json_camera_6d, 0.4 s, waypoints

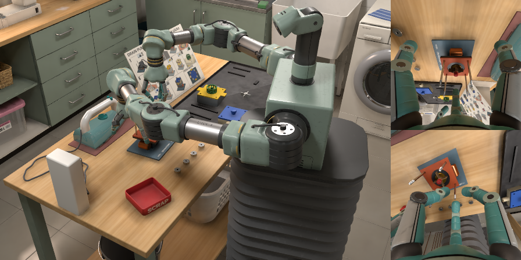R -149 -125 1698, 0 82 57, 98 -12 17, 26, tips 0 -21 147, 18 11 146, -18 10 147. L -224 -7 1615, 11 67 73, -99 14 1, 142, tips 0 82 147, 71 -41 147, -71 -41 147. Base. Camera 1060, 0 -82 -57
{"right": {"position": [-0.149, -0.125, 1.698], "rotation": [-0.211, -0.557, 0.803, 0.977, -0.122, 0.173], "gripper": 0.026, "thumb": [0.000, -0.021, 0.147], "index": [0.018, 0.011, 0.146], "middle": [-0.018, 0.010, 0.147]}, "left": {"position": [-0.224, -0.007, 1.615], "rotation": [0.095, 0.724, -0.683, -0.990, 0.142, 0.013], "gripper": 0.142, "thumb": [0.000, 0.082, 0.147], "index": [0.071, -0.041, 0.147], "middle": [-0.071, -0.041, 0.147]}, "base": [0.000, 0.000, 0.000]}

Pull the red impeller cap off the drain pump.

{"right": {"position": [-0.179, -0.095, 1.668], "rotation": [-0.091, -0.567, 0.819, 0.996, -0.057, 0.072], "gripper": 0.026, "thumb": [0.000, -0.021, 0.147], "index": [0.018, 0.011, 0.147], "middle": [-0.018, 0.011, 0.147]}, "left": {"position": [-0.224, -0.006, 1.615], "rotation": [0.095, 0.724, -0.683, -0.990, 0.142, 0.013], "gripper": 0.142, "thumb": [0.000, 0.082, 0.147], "index": [0.071, -0.041, 0.147], "middle": [-0.071, -0.041, 0.147]}, "base": [0.000, 0.000, 0.000]}
